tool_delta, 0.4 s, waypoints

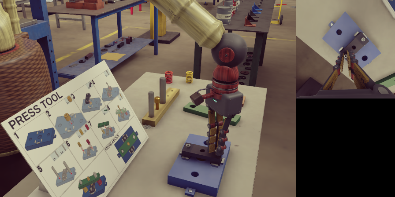R 186 489 684, -1 100 0, -42 0 91, 10. Base. Camera 567, -1 44 90, 100 1 0

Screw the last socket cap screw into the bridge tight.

R498499500500499605497 B500500500
